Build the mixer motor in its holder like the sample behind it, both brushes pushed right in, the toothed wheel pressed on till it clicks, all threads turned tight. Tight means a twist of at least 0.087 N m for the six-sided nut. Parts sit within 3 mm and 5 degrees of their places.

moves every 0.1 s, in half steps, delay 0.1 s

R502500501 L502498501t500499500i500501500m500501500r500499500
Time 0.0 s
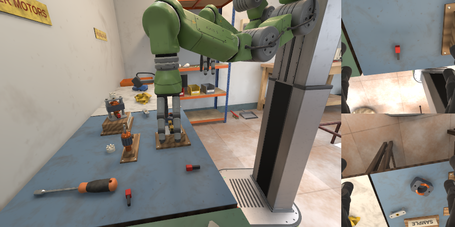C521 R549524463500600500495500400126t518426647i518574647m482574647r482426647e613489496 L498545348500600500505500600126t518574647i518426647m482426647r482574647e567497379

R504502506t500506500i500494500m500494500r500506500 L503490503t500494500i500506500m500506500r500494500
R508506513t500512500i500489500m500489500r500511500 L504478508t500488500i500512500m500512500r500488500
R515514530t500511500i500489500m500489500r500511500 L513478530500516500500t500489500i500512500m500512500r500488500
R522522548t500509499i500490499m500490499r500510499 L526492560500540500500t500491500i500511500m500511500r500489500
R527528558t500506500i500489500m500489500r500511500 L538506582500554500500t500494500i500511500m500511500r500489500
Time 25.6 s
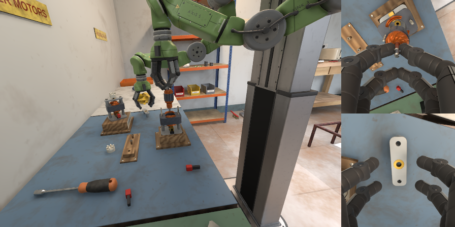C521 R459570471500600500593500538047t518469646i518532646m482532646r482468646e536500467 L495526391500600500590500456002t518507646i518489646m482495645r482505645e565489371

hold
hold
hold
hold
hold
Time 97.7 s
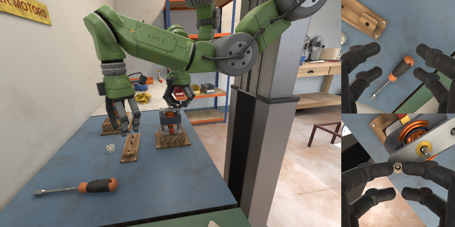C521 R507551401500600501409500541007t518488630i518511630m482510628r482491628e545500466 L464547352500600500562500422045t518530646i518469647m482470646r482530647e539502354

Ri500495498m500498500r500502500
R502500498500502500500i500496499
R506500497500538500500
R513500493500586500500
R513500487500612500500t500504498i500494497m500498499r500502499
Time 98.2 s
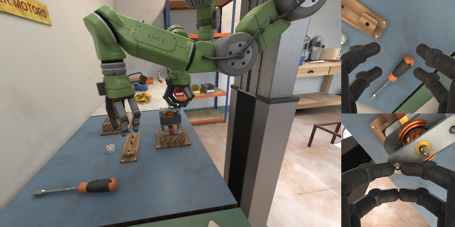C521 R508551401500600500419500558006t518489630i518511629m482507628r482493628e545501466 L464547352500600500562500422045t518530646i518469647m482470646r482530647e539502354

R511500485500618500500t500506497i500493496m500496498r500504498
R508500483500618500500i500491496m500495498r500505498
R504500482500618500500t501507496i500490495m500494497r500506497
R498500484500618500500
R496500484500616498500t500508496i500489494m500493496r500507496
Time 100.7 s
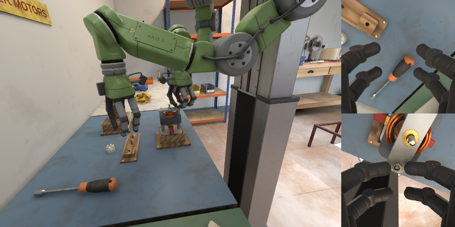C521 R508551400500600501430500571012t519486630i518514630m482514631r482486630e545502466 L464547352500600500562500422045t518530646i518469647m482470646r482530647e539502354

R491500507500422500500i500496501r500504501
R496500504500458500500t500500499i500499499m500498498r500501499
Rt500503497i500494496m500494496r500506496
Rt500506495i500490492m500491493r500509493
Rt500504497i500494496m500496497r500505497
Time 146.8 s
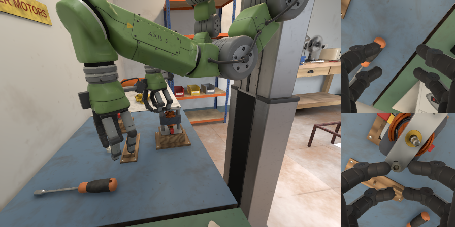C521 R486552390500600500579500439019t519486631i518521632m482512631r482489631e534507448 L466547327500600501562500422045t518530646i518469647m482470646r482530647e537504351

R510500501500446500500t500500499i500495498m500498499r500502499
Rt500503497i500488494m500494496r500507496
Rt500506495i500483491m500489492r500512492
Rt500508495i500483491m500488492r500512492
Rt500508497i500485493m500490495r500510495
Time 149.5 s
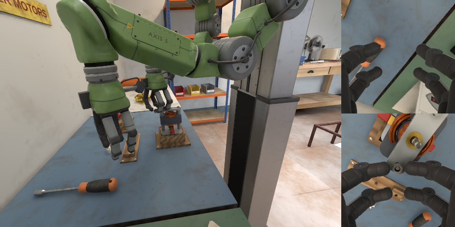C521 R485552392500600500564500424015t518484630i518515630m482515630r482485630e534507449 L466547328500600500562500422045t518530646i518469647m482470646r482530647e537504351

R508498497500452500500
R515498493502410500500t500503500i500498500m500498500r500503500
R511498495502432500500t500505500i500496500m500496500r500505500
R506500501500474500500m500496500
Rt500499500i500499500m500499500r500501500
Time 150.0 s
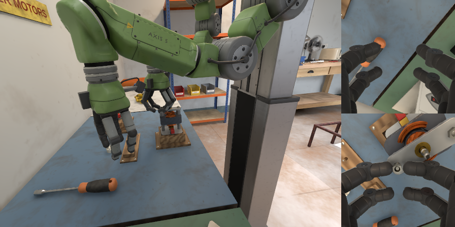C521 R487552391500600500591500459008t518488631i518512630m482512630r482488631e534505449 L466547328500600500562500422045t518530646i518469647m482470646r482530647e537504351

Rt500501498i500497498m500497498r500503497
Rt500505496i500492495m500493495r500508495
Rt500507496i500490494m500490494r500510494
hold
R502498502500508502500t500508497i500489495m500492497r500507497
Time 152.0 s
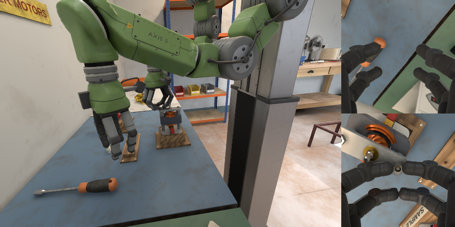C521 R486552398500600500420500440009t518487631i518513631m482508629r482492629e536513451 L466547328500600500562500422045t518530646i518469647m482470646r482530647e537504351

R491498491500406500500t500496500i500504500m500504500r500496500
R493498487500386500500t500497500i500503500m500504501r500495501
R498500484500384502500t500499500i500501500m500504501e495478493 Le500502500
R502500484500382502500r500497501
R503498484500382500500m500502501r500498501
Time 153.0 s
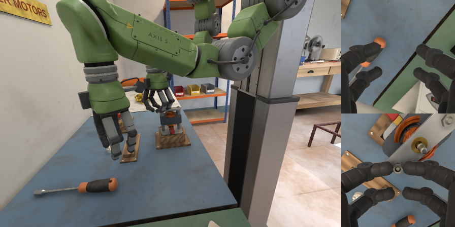C521 R487551391500600500587500451009t518488631i518513631m482512630r482488631e534505449 L466547328500600500562500422045t518530646i518469647m482470646r482530647e537505351

Rt500506496i500490494m500491494r500510494
Rt500509494i500487492m500488492r500512492
Ri500489494m500491495r500509495
Rt500509495i500488494m500491496r500508496
R500500502500508500500t500509496
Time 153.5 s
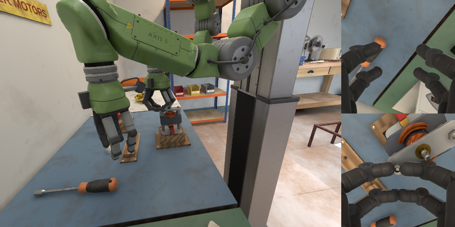C521 R487551391500600500591500459004t518489629i518510629m482506627r482494627e535505449 L466547328500600500562500422045t518530646i518469647m482470646r482530647e537505351

R496500504500548500500r500509496
R491500507500592500500t500508496r500508496
R489502511500614500500t500507497i500490495m500494497r500507497
R491502515500620500500t500505498i500492496m500496498r500505498
R494502518502620500500t500504498i500494497m500497499r500503498
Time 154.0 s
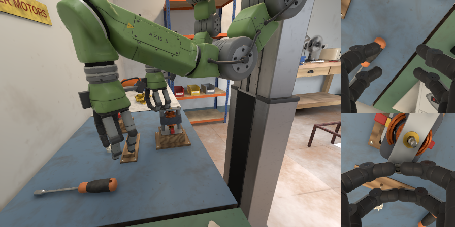C521 R485551393500600500535500406004t518490630i518510629m482506628r482494628e534508449 L466547328500600500562500422045t518530646i518469647m482470646r482530647e537505351

R498502518502620500500t500503499i500495498m500499500r500501499
R502502518500620500500t500502499i500496499m500500501r500501500
R506502519500616500500i500497499r500501500
R509502515500600500500
R509500511500578500500t500502499r500500499
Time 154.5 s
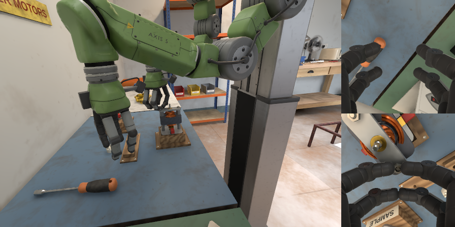C521 R485551397500600500437500422006t518489630i518511630m482507629r482493629e536512451 L466547328500600500562500422045t518530646i518469647m482470646r482530647e537505351

R507500507502552500500t500501500i500499500r500500499
R504502504502530500500t500499500i500500499m500501500r500499500
Rt500498500i500501500r500499500
R502500502500504500500t500498500i500502500m500503500r500498500
R502500502t500498500i500503500m500503500r500497500
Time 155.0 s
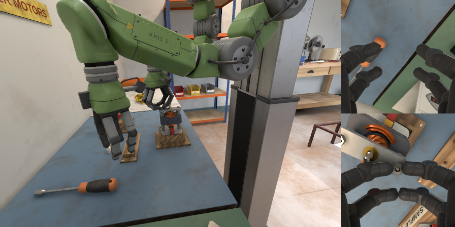C521 R486551398500600500419500442009t518487630i518512630m482508629r482492629e536513451 L466547328500600500562500422045t518530646i518469647m482470646r482530647e537505351

Rt500497500i500503500m500504500r500497500
Rt500498500m500504500r500496500
R500498498500478500500m500504501r500496501
R495500493498432500500m500503501
R491500489498396500500m500502501r500498501
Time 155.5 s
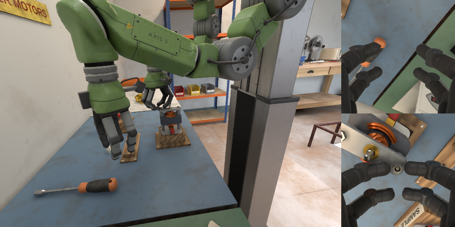C521 R485552398500600500434500425015t518484630i518515630m482513630r482487629e536512451 L466547328500600500562500422045t518530646i518469647m482470646r482530647e537505351

R493500485500384502500m500502501r500498501
R498498484500382502500
R503498484500382500500
R507500485500382500500
R509500485500382500500
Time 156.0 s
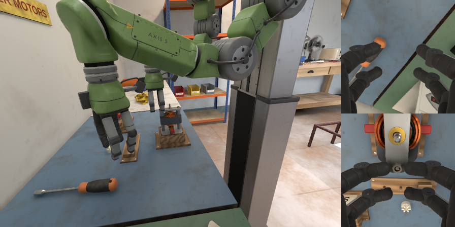C521 R485552393500600500536500407015t518484630i518515630m482515630r482485630e534509449 L466547328500600500562500422045t518530646i518469647m482470646r482530647e537505351

R511498487498388500500t500505500i500496500m500495500r500504500
R513498493498398500500
R511498495500424500500t500505500i500496500r500505500
R508498499500462500500t500500499i500498499m500498498r500502499
Rt500503497i500493496m500494496r500506496
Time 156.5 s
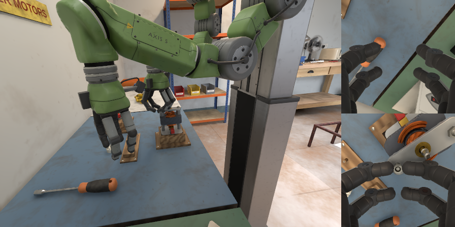C521 R487551391501600500591500459008t518488631i518512630m482510630r482489630e534506449 L466547328500600500562500422045t518530646i518469647m482470646r482530647e537505351

Rt500507495i500488493m500490493r500510493
R502500500t500508495i500489493m500490494r500510494
Rt500509496i500488494m500491496r500509496
R498500502500522500500
R491500505500568500500
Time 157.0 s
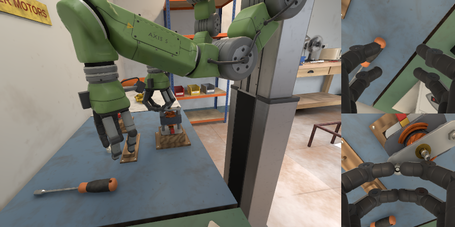C521 R487551391501600500589499454004t518490629i518510629m482506628r482494628e534507449 L466547328500600500562500422045t518530646i518469647m482470646r482530647e537505351

R489500509500604500500
R491500513500618500500t500506497i500490495m500493496r500506496
R493502515500620500500t500505497i500492496m500495497r500505497
R496502518502620500500t500504499i500493497m500497499r500503499
R500502518502620500500t500503499i500494497m500498499r500502499
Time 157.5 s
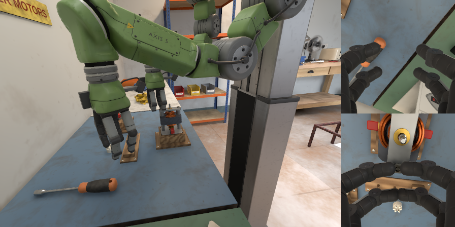C521 R485551394500600500506500400004t518490629i518510630m482506628r482494628e534510449 L466547328500600500562500422045t518530646i518469647m482470646r482530647e537505351

R504502518500620500500
R506502517500610500500i500495498m500499499r500501499
R507502513500592500500t500503499i500496498
R507502511500570500500t500502500i500498499m500499500r500501500
R505502507502544500500t500501500i500499500m500499500r500501500
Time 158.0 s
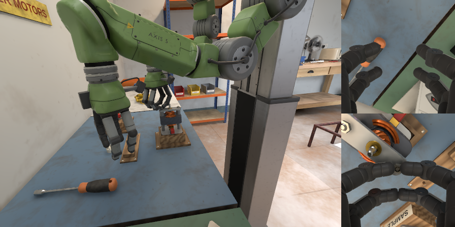C521 R486551398500600499426499433006t518489630i518511630m482506628r482493628e536514451 L466547328500600500562500422045t518530646i518469647m482470646r482530647e537505351

R504502504502524500500t500499500i500501500m500501500r500499500
Rt500498500i500501500m500501500r500499500
R498500500500480500500t500498500i500502500m500502500r500498500
R494500495500432500500t500497500i500502500m500503500r500497500
R493500489500396500500i500503500m500503500r500497500
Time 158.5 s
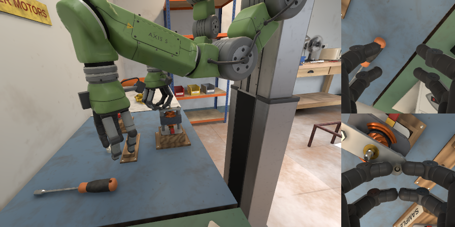C521 R485551398500600500434500425011t518486630i518513630m482508629r482491629e536513451 L466547328500600500562500422045t518530646i518469647m482470646r482530647e537505351

R493500485500384500500i500502500m500505500r500496500
R498498484500384500500m500505501r500496501
R502498484500382502500
R505500484498382500500m500503501r500497501
R509500485498384500500r500498501
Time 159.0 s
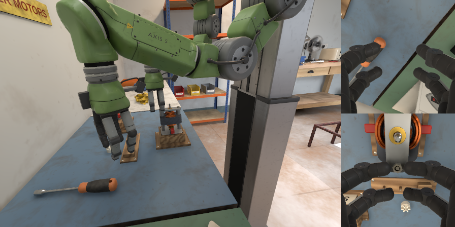C521 R485552393501600500537500407014t518485630i518515630m482514630r482486629e534510448 L466547328500600500562500422045t518530646i518469647m482470646r482530647e537505351

R513498487500388500500t500505500i500496500m500496501r500504501
R515498493500398500500m500496501r500504501
R510498497500424500500i500496500r500504500
R506500499500462500500t500501499i500498498m500499498r500502498
Rt500504497i500493495m500494495r500506495e505478507
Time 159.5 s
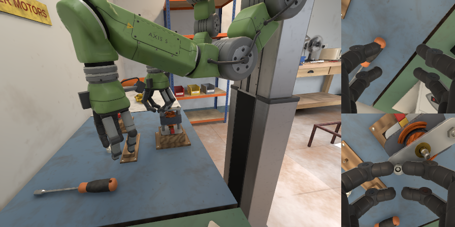C521 R487552391501600501591500459008t518488630i518512630m482511630r482489630e534507448 L466547328500600500562500422045t518530646i518469647m482470646r482530647e537505351

Rt500507495i500488493m500489493r500510493
Ri500488493r500509494
Rt500508496i500487494m500492497r500508497e504490504
R500500502498522500500m500492496
R493500505500568500500t500508497r500509496
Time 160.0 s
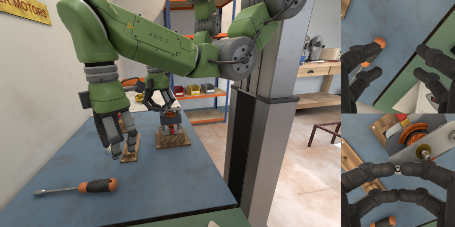C521 R487551391501600500589499454004t518490629i518510629m482506627r482494627e534506449 L466547328500600500562500422045t518530646i518469647m482470646r482530647e537505351

R489500509500604500500
R489500513500618500500t500507497i500489494m500493496r500507496
R493502515500620500500t500506497i500490495m500494497r500506497
R496502518500620500500t500505498i500492496m500496498r500504498
R500502518500620500500t500504499i500493497m500497499r500502499
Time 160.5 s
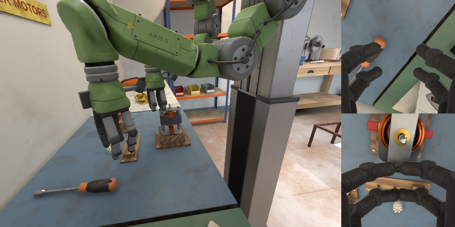C521 R485551395501600499506499400004t518490629i518510630m482506628r482494628e534510449 L466547328500600500562500422045t518530646i518469647m482470646r482530647e537505351

R502502518502618500500t500502499i500496498m500500501r500500501
R506502517502610500500
R509502513500592500500
R507502509500568500500t500502500i500497499
R505502507500544500500t500501500i500499500
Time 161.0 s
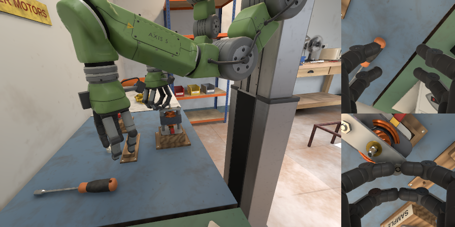C521 R486551398500600499426500433005t518489630i518511630m482507629r482493629e536513451 L466547327500600500562500422045t518530646i518469647m482470646r482530647e537505351

R504500504502524500500t500499500i500501500m500501499r500499499
R502502504t500498500i500502500
R502502502500502500500t500498500i500502500m500502500r500497500
Rt500497500i500503500m500503500r500497500
Rt500497500i500503500m500503500r500497500
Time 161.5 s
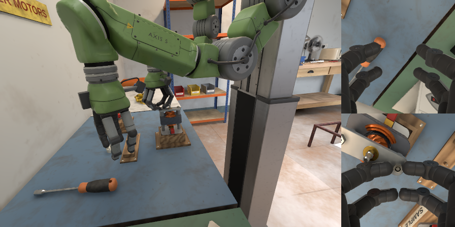C521 R486552398500600500419500441011t518486630i518513630m482509629r482491629e536514451 L466547327500600500562500422045t518530646i518469647m482470646r482530647e537505351

Rt500498500i500502500m500504500r500497500
R498498498500466500500m500504501r500496501
R493498491500418502500
R491500487500390502500m500503501r500497501
R493500485500382500500m500502501r500498501
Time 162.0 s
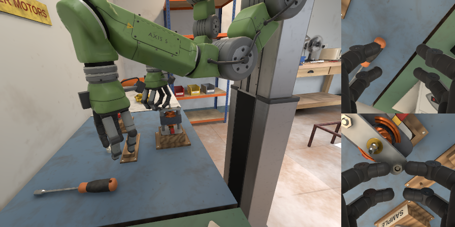C521 R485552396500600500457500410015t518484630i518515630m482514629r482486629e535512450 L466547328500600500562500422045t518530646i518469647m482470646r482530647e537505351

R500498484500382500500
R503498484500384500500t500502500i500499500m500500501r500500501
R505498488500410502500t500505501i500495501m500496501r500504501
R505498494500448502500i500495500
R504500498500478500500t500501500i500499500m500499500r500501500
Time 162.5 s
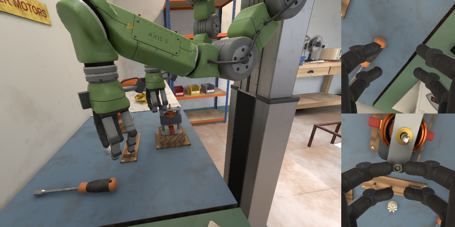C521 R485551393500600500542500409008t518488631i518512631m482512631r482488631e534510449 L466547328500600500562500422045t518530646i518469647m482470646r482530647e537505351

Rt500502498i500496497m500496497r500504497
Rt500506496i500491494m500491494r500509494
Rt500509495i500487492m500487492r500513492
hold
R502498502500502500500t500509495i500487494m500491496r500509496
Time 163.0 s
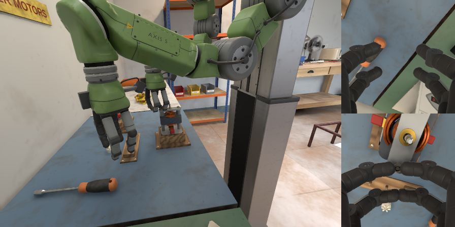C521 R485552393500600500544500410004t518490630i518510629m482506627r482494627e534509448 L466547328500600500562500422045t518530646i518469647m482470646r482530647e537505351

R501498506500536500500
R499500514500582500500
R500500518500608500500t500506498i500491496m500495498r500505498
R502500518500618500500t500501500i500497499m500501501r500499501
R506500519500618502500t500500501i500500501m500504502r500496502
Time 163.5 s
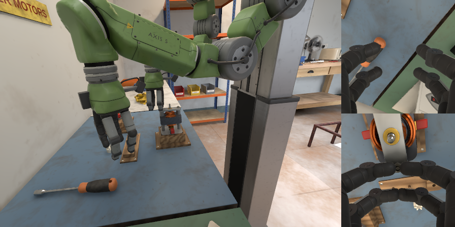C521 R484551396500600500474500403004t518490630i518510630m482506628r482494628e535512450 L466547328500600500562500422045t518530646i518469647m482470646r482530647e537505351

R510502517500616502500
R509502511500584500500
R506500505500540500500t500502499i500497499m500499500r500501500
R504500502500518500500t500501499i500498499
R504500500502514500500t500499500i500500499m500499500r500501500e502496502
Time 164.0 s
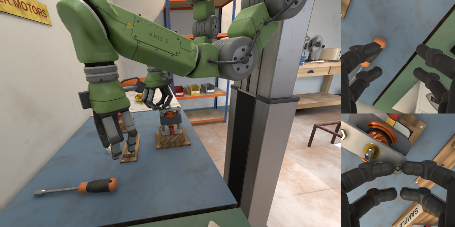C521 R486551398500600499422499438007t518489631i518511631m482509630r482492630e536514451 L466547328500600500562500422045t518530646i518469647m482470646r482530647e537505351

R502500500502510500500i500501500m500501500r500499500
Rt500498500i500502500m500503500r500497500
R498500498500466500500t500498500i500503500m500504500r500496500
R493500493500418500500t500497500i500504500m500504500r500496500e496484496
R491500487498390500500i500503500m500503500r500496500
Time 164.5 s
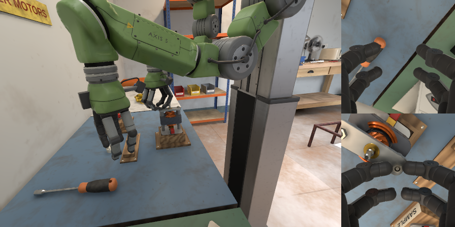C521 R485552397500600500439500421012t518486631i518514631m482512630r482488630e536512451 L466547328500600500562500422045t518530646i518469647m482470646r482530647e537504351

R495498485498384500500t500498500m500502500
R499498486500382500500
R503500484500382502500
R507500485500384502500m500501501r500499501
R511498485500384500500t500502500i500499500m500500501r500500501
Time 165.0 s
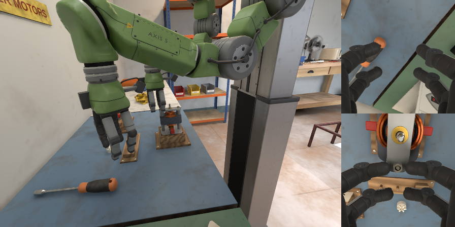C521 R485552393500600500542500409016t518484631i518516631m482514630r482486630e534508449 L466547328500600500562500422045t518530646i518469647m482470646r482530647e537504351

R513498489500390500500t500506500i500495500m500496501r500504501
R513500493500404500500
R510500497500436500500t500500499i500499500m500499500r500501500
R506498499498472500500t500502498i500495497m500495497r500505497
Rt500506496i500490494m500491494r500509494
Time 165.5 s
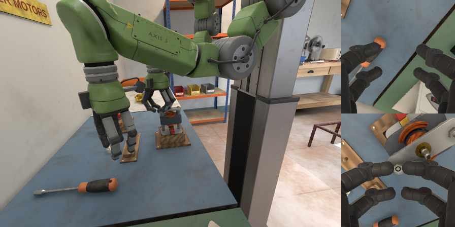C521 R487551391500600500591500459009t518488630i518512630m482511630r482489630e534506449 L466547328500600500562500422045t518530646i518469647m482470646r482530647e537504351

R502500502t500508495i500487492m500488492r500512492
Rr500508495
R502500502500502500500t500508496i500487493m500491495r500509496
R498498504500536500500m500491496
R491498507500582500500
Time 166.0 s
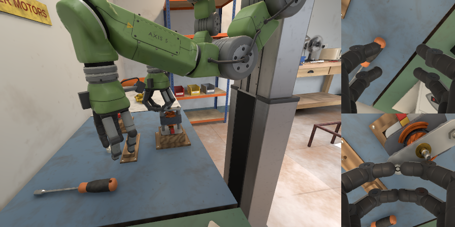C521 R486551391500600500586499450004t518490629i518510629m482506628r482494628e534507449 L466547327500600500562500422045t518530646i518469647m482470646r482530647e537504351

R489500513500610500500i500488494r500508496
R491500515500618500500t500506497i500491495m500494496r500506496
R494500518500618500500t500503499i500495498m500498499r500502499
R498500518500618500500t500500501i500500501m500503502r500497502
R502500518502618500500
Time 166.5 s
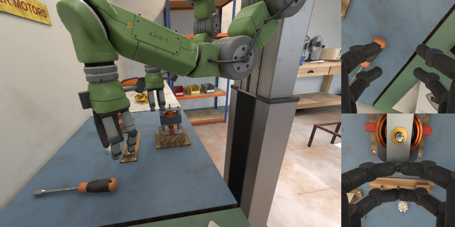C521 R484551395500600499498499400005t518489630i518511630m482507629r482493629e534510449 L466547328500600500562500422045t518530646i518469647m482470646r482530647e537504351

R506500519502616500500t500501500i500498500m500501501r500498501
R509500515500602500500t500503499i500496498m500499499r500501499
R509502511500584500500
R507502507500558500500t500501500i500499500r500501500
R506500505500534500500t500499500i500501501m500501501r500499501
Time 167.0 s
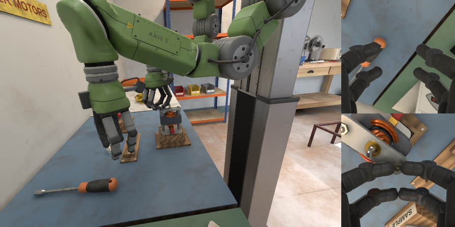C521 R486551398500600500423500436006t518489631i518511630m482507629r482492629e536513451 L466547328500600500562500422045t518530646i518469647m482470646r482530647e537504351

R504500502500516500500t500499500i500502501m500502501r500498501
Rt500498500i500502500m500503501r500497500
Rt500497500i500503500m500504500r500496500
Rt500496500i500504500m500504500r500496500
Ri500503500
